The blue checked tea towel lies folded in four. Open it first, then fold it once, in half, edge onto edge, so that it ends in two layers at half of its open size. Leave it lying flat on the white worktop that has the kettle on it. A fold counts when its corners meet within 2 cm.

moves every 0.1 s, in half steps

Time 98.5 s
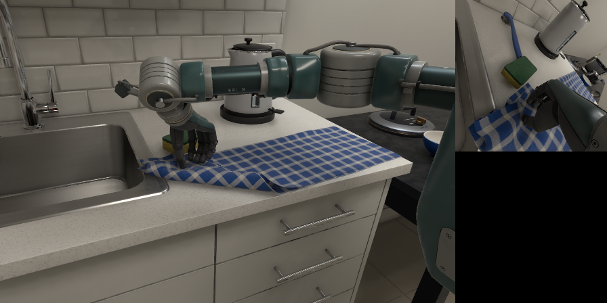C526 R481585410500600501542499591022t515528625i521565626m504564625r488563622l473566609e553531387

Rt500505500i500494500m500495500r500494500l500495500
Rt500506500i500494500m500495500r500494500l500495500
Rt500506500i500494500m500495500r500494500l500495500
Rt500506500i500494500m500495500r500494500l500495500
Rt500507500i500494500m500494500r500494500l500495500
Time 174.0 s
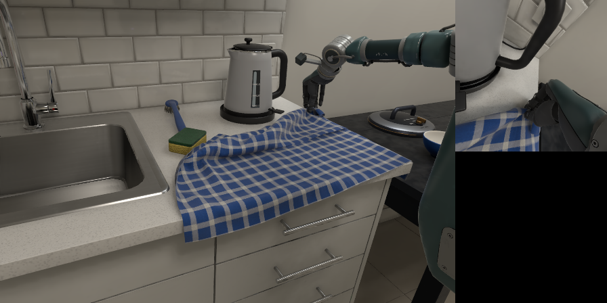C526 R570583503499600500482500598000t513537625i520550625m503549625r487547622l472549609e625521414

R510476478
R522454459
R533436445
R534436439
R534442434501498498500e567464477
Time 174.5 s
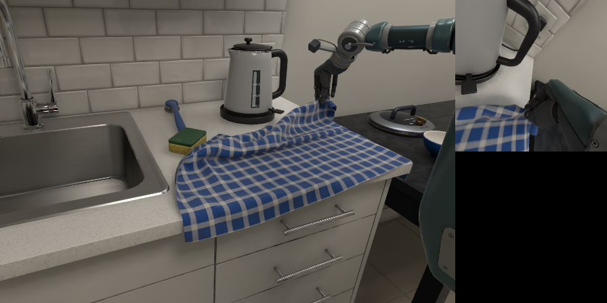C526 R576571493499600500482499598000t513537625i520550625m503549625r487547622l472549609e638514410

R534452430e569470471
R537460424498496499500e571478468
R540464422498496499500
R541472420500496500500
R542482418500496500500
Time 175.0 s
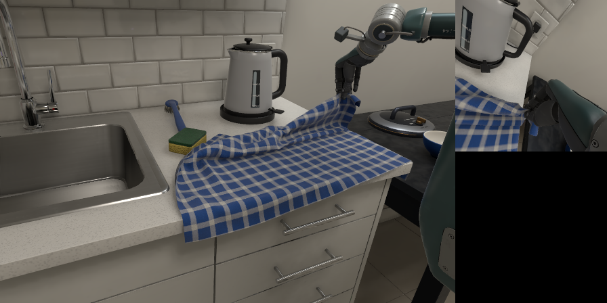C526 R585562473499600501479499598000t513537625i520550625m503549625r487547622l472549609e657509402

R542494418498496499500
R542504418498494499500
R541514420500494500500
R543524421500494500500
R541532424498494499500
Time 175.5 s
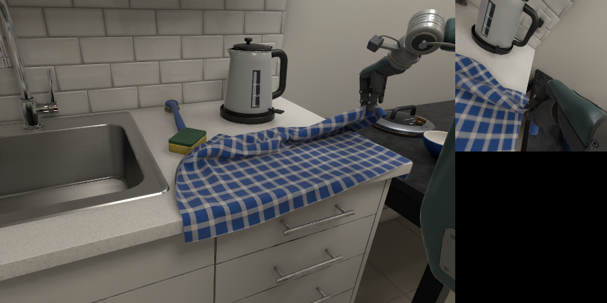C526 R596566453499600501475499597000t513537625i520550625m503549625r487547622l472549609e674515390

R539538428498494499500
R537546433
R533552436500496500500
R528552447500496500500
R523550458498496499500
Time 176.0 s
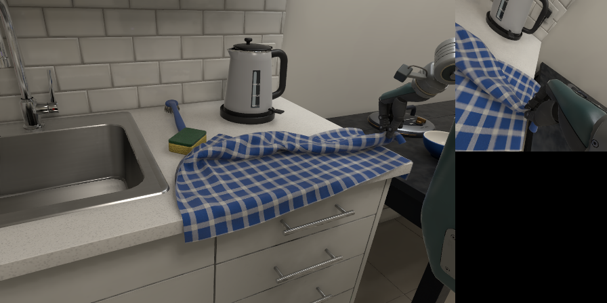C526 R604578438499600500471499596000t513537625i520550625m503549625r487547622l472549609e685523378

R515548469
R509542478
R504524487
hold
R499500497
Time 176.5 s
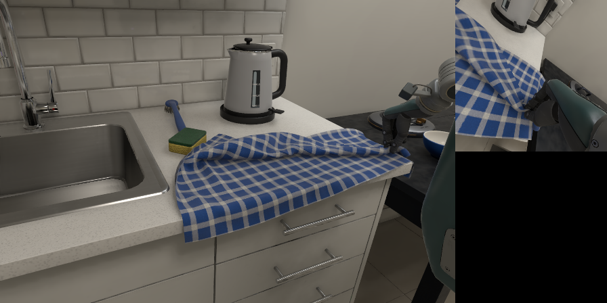C526 R606585434499600499470500595000t513537625i520550625m503549625r487547622l472549609e688526374

hold
hold
hold
hold
hold
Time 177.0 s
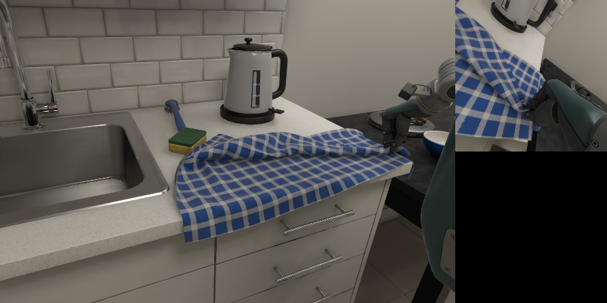C526 R606585434499600499470501595000t513537625i520550625m503549625r487547622l472549609e688526374

hold
R494486508
R487474518
R482476529
R482488532e482482523
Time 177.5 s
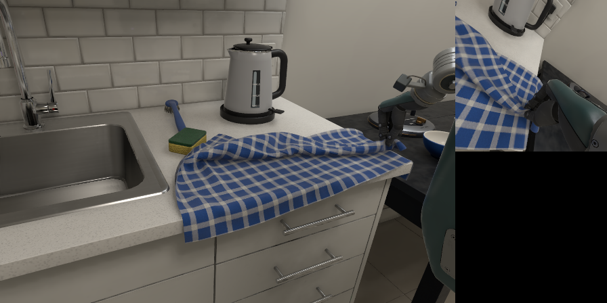C526 R604581439499600499470501595000t513537625i520550625m503549625r487547622l472549609e686524377

R490510522
R496522509
R501522498
hold
R499502497
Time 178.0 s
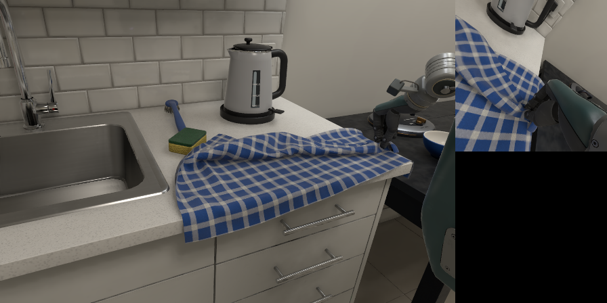C526 R603585441499600499470501595000t513537625i520550625m503549626r487547622l472549609e684523380

hold
hold
hold
hold
hold
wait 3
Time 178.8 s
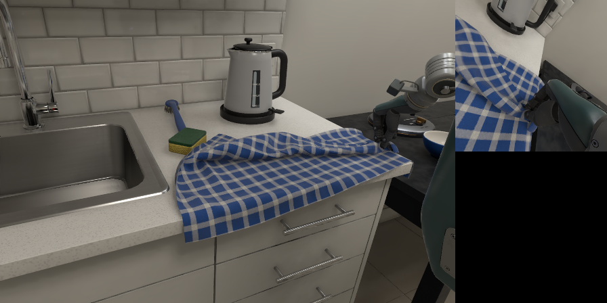C526 R603585441499600499470500595000t513537625i520550625m503549626r487547622l472549609e684523380

R494472508
R486444520
R478428532
R475432537
R472436544
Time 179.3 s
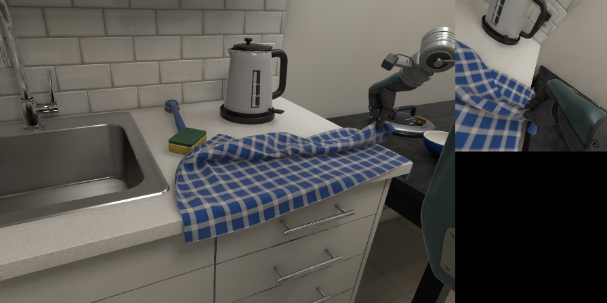C526 R599571449499600499470500596000t513537625i520550625m503549626r487547622l472549609e680519384

R469442550e464466534
R471448550e463464531
R472454549
R475462541
R480468532
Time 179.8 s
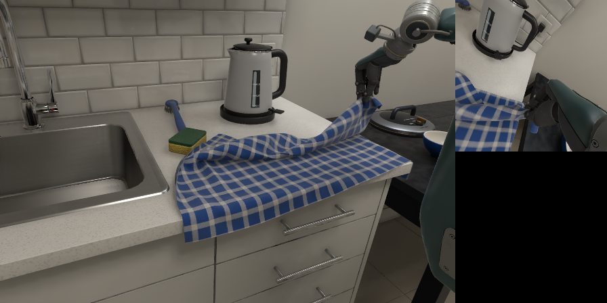C526 R593560462500600499470500596000t513537625i520550625m503549626r487547622l472549609e671511392

R488482516
hold
hold
hold
hold
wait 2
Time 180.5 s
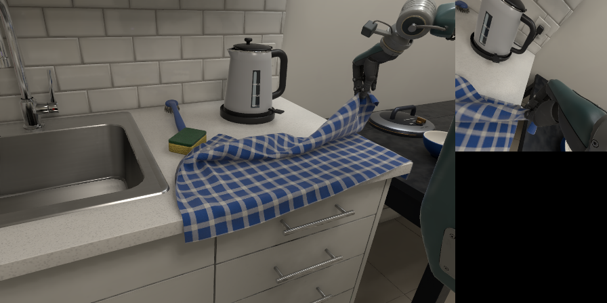C526 R592558463499600500471500596000t513537625i520550625m503549626r487547622l472549609e669510394

R499498497
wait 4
R507514481500498500500
R517532466500496500500
R522542455500496500500
R523542453500496500500
R520544454500496500500
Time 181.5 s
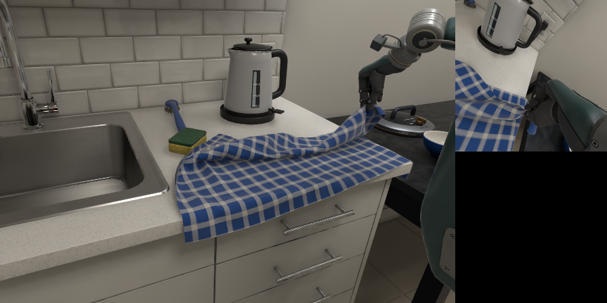C526 R596566456499600500468500595000t513537625i520550625m503549626r487547622l472549609e675515389

R521546457
R520548459500498500500
R518548458500498500500
R517546461
R517544466500498500500
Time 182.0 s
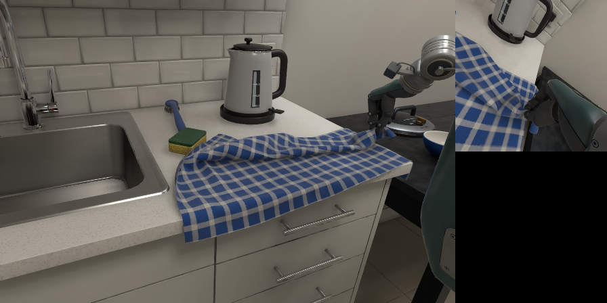C526 R600578446499600500466500594000t513537625i520550625m503549626r487547622l472549609e682521383

R513542473
R510536478
R504520487
hold
hold
hold
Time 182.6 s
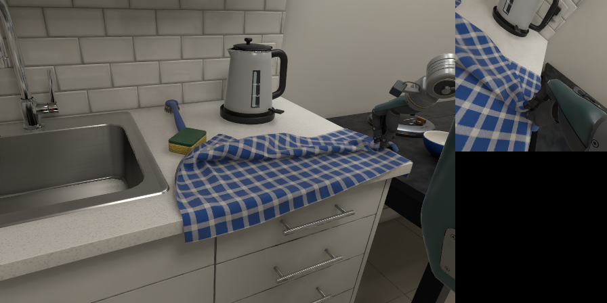C526 R603585441499600500465500594000t513537625i520550625m503549626r487547622l472549609e684524380

hold
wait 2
R499502497t503519493i500491497m501497498r500502500l500502500
R500502496t502506497i501503500m501507500r499511501l498509501
R501502494t502491499i501517500m501519500r499521501l499520501
R502500492t501485499i500520500m500517500r500522500l500522500
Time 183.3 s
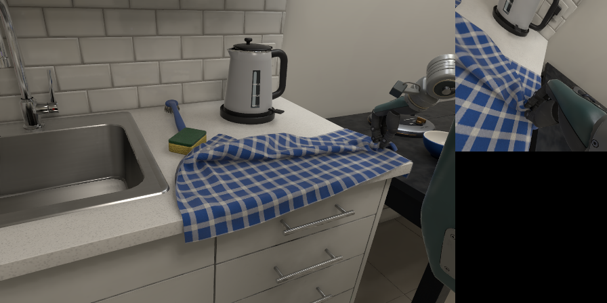C526 R603585441499600500465500594002t514538624i521554626m504555625r487557622l471558610e684524379

R503500490t501482500i500519499m500518500l502515499
R506498487t500490500i500510500m500509500r501507499l501507499
R508498484i500503500m500505500l501503499
R510498478
R513500473
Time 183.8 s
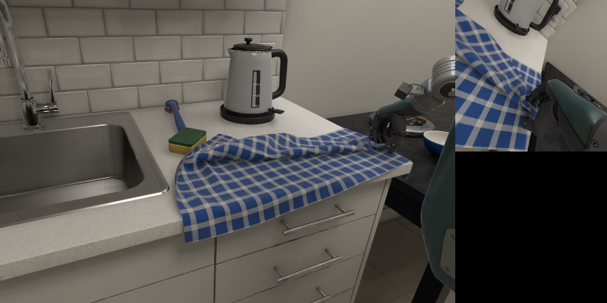C526 R605585438499600500465500594036t515521624i521572626m504572625r488572622l473574609e686525376

R517500470t500501500
R518498468
R518498468
R516500468
R516500468
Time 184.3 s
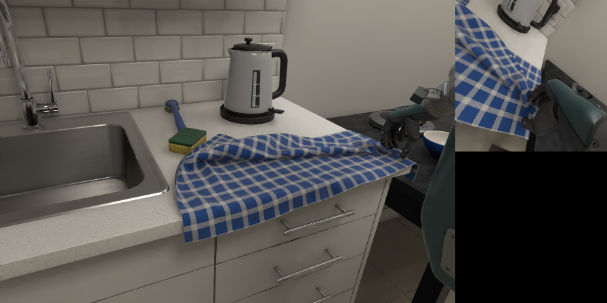C526 R609585431499600500465500594035t515522624i521572626m504572625r488572622l473574609e691528369

R514500471501500498500
R511500477
R507500486
hold
hold
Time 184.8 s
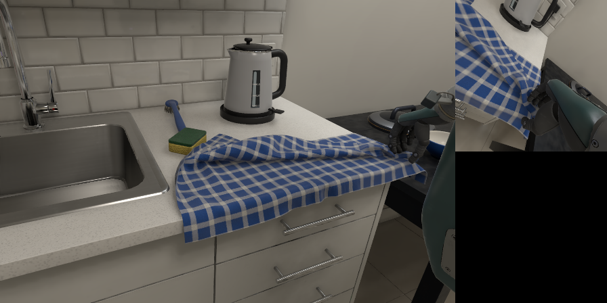C526 R612586426500600500465500594035t515522624i521572626m504572625r488572622l473574609e693530364

hold
R499498497
hold
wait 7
R497468501
R492440507498500499500
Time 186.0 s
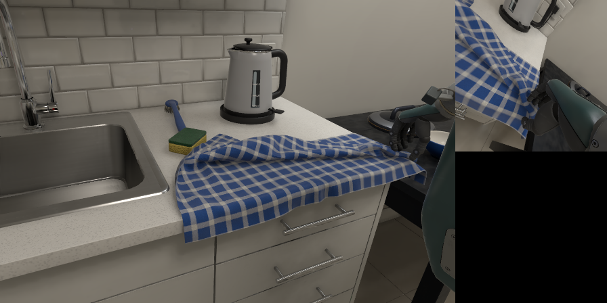C526 R611582427500600500465500594035t515522624i521572626m504572625r488572622l473574609e693530364

R468430525493496497500
R445444544487494494500
R426464560482492491500e433440601
R423484563479492492500e422436598
R427498558481494493500
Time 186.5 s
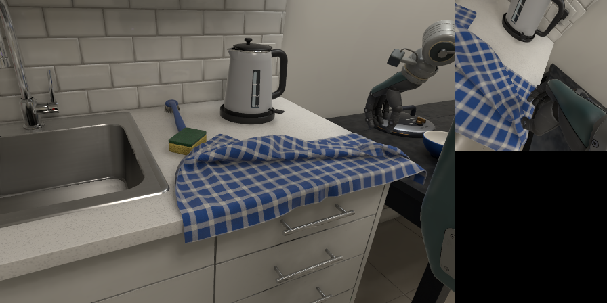C526 R597572440505599486461515591035t515522624i521572626m504572625r488572621l473574609e680518384

R434508548485494495500
R445512540487494494500
R456512532491496496500
R473506518495498497500
R488502506
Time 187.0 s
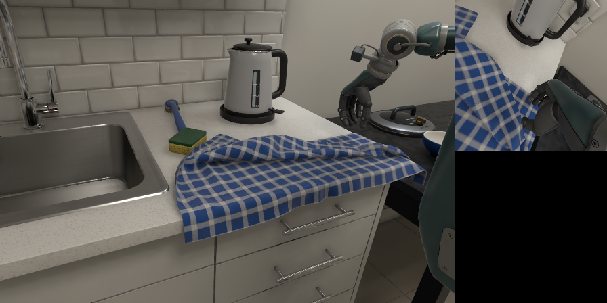C526 R587574448510597478458525588035t515522624i521572626m504572625r488572621l473574609e665513397

hold
hold
hold
R499520502
R498540504
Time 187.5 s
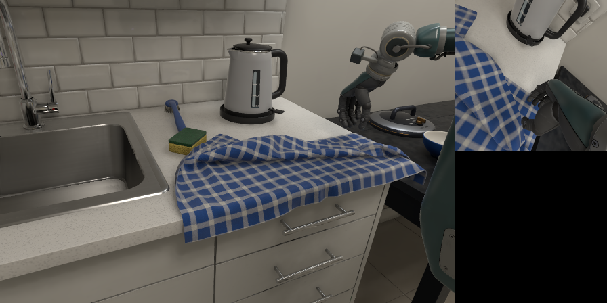C526 R587577449510597478458524588035t515522624i521572626m504572625r488572621l473574609e664513398

R498548504
R496538503
R497520501
R499506497
hold
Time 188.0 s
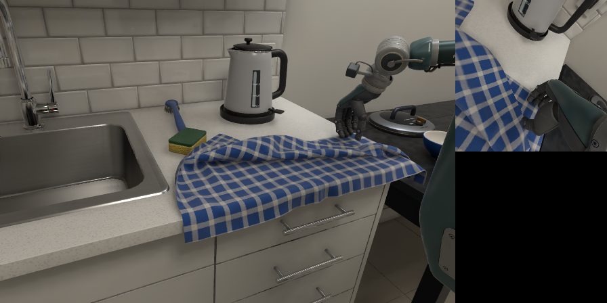C526 R586584450510597478458524588035t515522624i521572626m504572625r488572621l473574609e663515399

hold
hold
R499500497
R499506497
R499510497
R499512497
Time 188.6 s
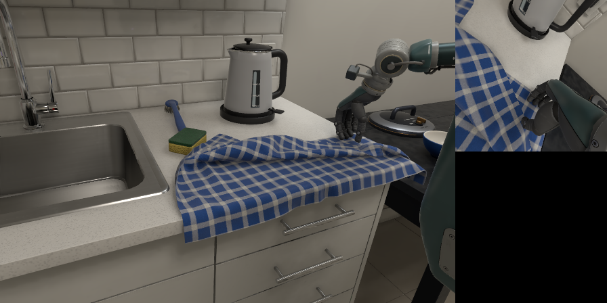C526 R586585450510597478458524588035t515522624i521572626m504572625r488572621l473574609e663516399

R498510499
R499498497
hold
Ri500502500
Ri500501500
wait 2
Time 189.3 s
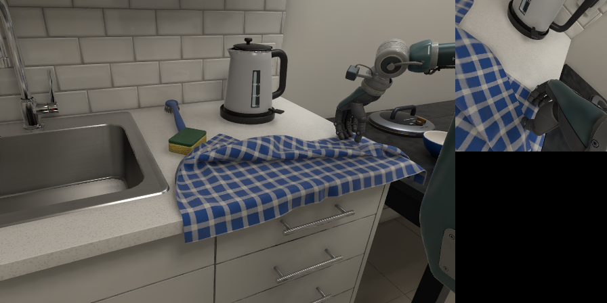C526 R586585450510597478458524588035t515522624i521572625m504572625r488572621l473574609e663516399

R496498498
R490500506
R482502518
R477502524
R476502526
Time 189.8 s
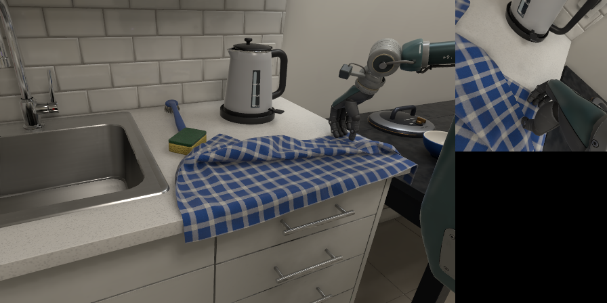C526 R583585454510597478458524588034t515522624i521570625m504572625r488572621l473574609e660516401

R475504524
R477504524i501503500
R478506523500500500500
R481506520i501505501
R488506512
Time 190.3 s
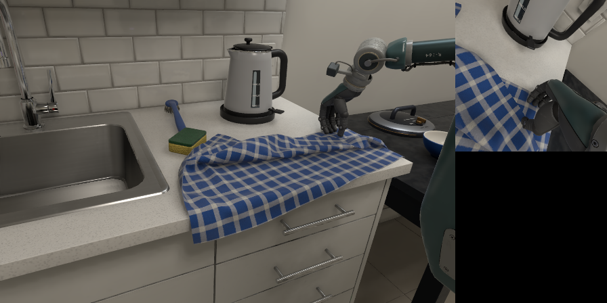C526 R578586460510597478458524588033t515522624i521569624m504570624r488572621l473574609e653516405

Ri500506501m500502501
Ri500507501m500503501
Ri500508502m500503502
Ri500508502
Ri500508502m500503502
Ri500508501m500504501
Ri500508501
Ri500509501
hold
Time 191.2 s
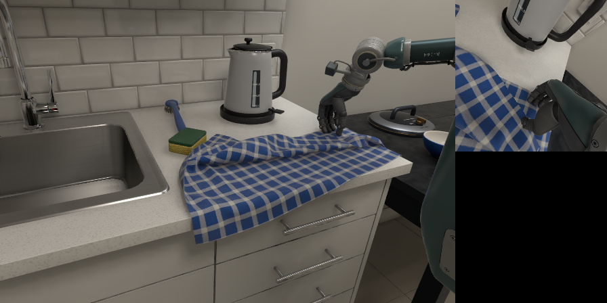C526 R577585461509597479458523588034t515522624i521571625m504572625r488572621l473574609e652516406

Rt500499500i500509501m500504501l500501500
R503488495500502500500t500495501i501514501m500509501r500505500l500505500
R503458493502504501500t500495500i501515500m500510500
R484434483506506501500i501512500m500507500
R455426469508506502500i500498499m500499499
R425438457508506502500i500492500m500496500
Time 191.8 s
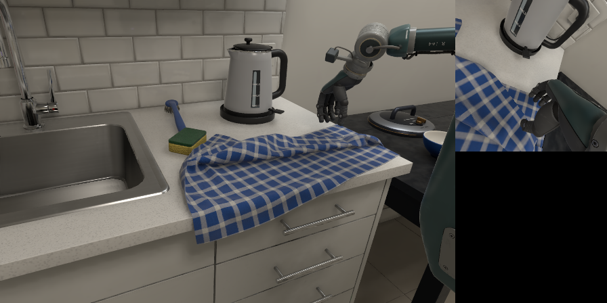C526 R574575458508598482461520590051t515517624i522585626m504581626r488577622l473579609e652512405

R408456455508508502500e446468516
R398470453508508502500m500498500e431466518
R398474453510508503500
R398478453509506504500
R396484458509508504500
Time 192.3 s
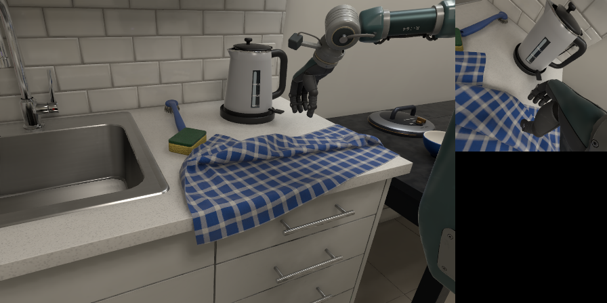C526 R552567449505599488466513593045t515517624i521577626m504577626r488577622l473579609e635505409

R391496467507508503500
R389508477508508502500
R390518484508506502500
R393524488509506504500
R399524489509506504500
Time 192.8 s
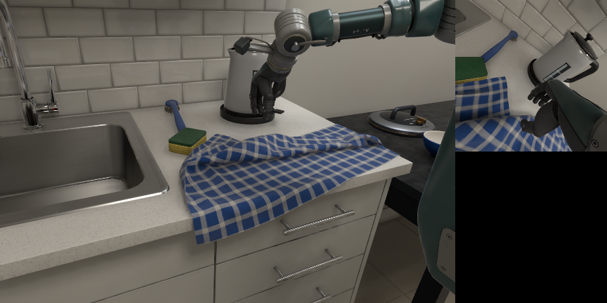C526 R521569444502600495472505596045t515517624i521577626m504577625r488577622l473579609e609505411

R405522489507506503500
R416520490507506503500
R427518491507506503500
R450512493
hold
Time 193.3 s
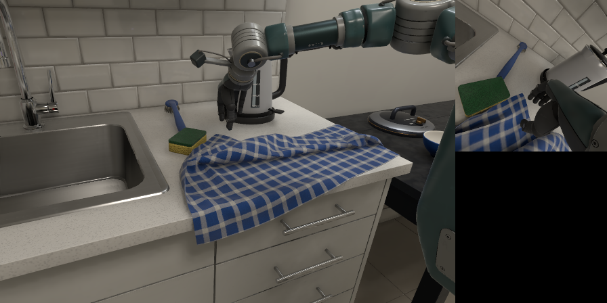C526 R501574443500600501477499597045t515517624i521577626m504577625r488577622l473579609e589509408

R496500498
hold
hold
R498526499
R495552502
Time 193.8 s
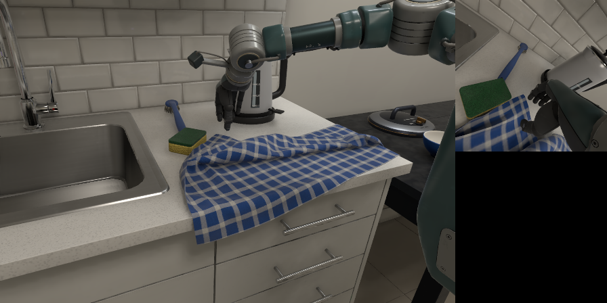C526 R501575443499600501477499597045t515517624i521577626m504577625r488577622l473579609e588510408

R495564502
R495550502
R496530498
R499510497
hold
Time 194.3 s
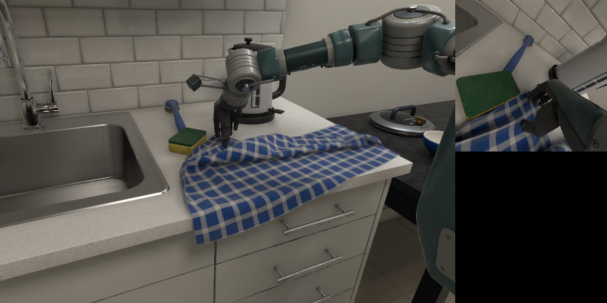C526 R500586444499600501477499597045t515517624i521577626m504577625r488577622l473579609e586516409

hold
hold
R499502497
R499506497
R499510497
R499498497
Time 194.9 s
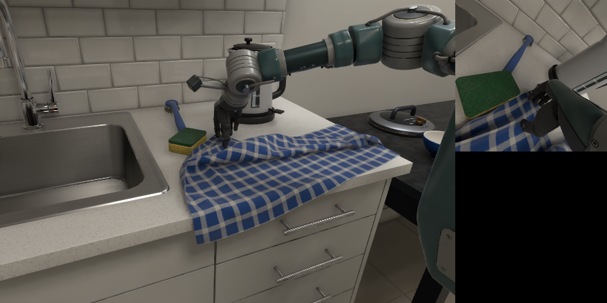C526 R500586444499600501477498597045t515517624i521577626m504577625r488577622l473579609e586516409

Ri499500500
hold
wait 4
R499502497
R500504496
R500504496
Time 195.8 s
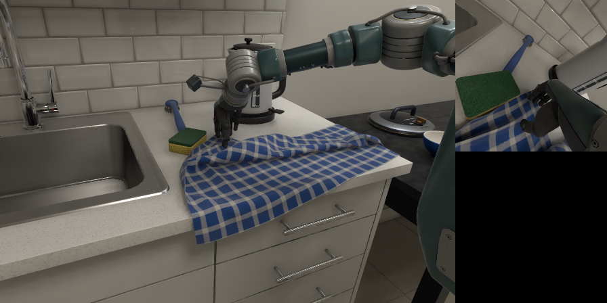C526 R500586444499600501477499597045t515517624i521577626m504577625r488577622l473579609e586516409

R499506497i501500500
R499506497
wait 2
R500506496500500500500
R500504496502500501500
R500504496503500499500
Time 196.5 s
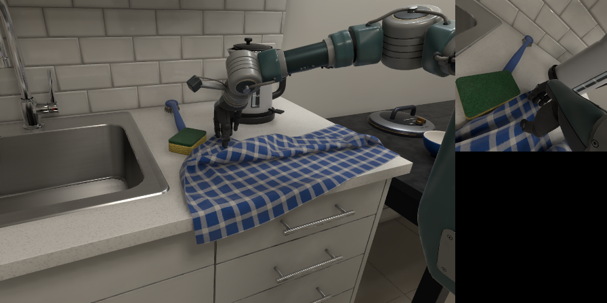C526 R500586444499600502477498597045t515517624i521577625m504577625r488577622l473579609e586516409

R500504496503500499500
hold
R501506498t500499501
hold
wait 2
R499506497
